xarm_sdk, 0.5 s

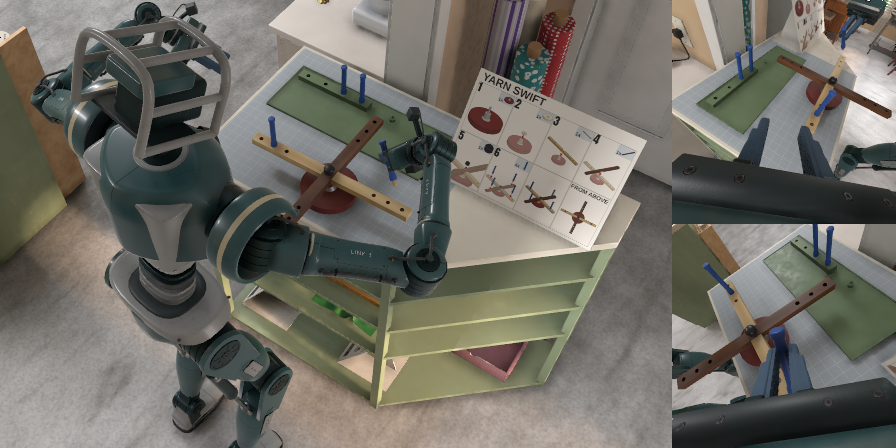R 518 -160 185, 9 70 -71, 97 -23 -10, 13. L 445 321 225, 41 -72 -56, -87 -50 -1, 38. Base. Camera -477 -877 1598, 44 39 -81, 67 -74 1
right.set_servo_cartesian([518.2, -160.1, 184.7, -171.6, -44.5, 70.7])
right.set_gripper_position(103)
left.set_servo_cartesian([445.2, 321.0, 224.9, -179.3, -55.8, -60.8])
left.set_gripper_position(290)
base.move(0.0, 0.0, 0.0)

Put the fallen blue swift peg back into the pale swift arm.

right.set_servo_cartesian([499.9, -185.1, 199.9, -170.2, -65.3, 75.1])
right.set_gripper_position(91)
left.set_servo_cartesian([445.3, 321.1, 224.8, -179.3, -55.8, -60.8])
base.move(0.0, -0.1, 0.0)
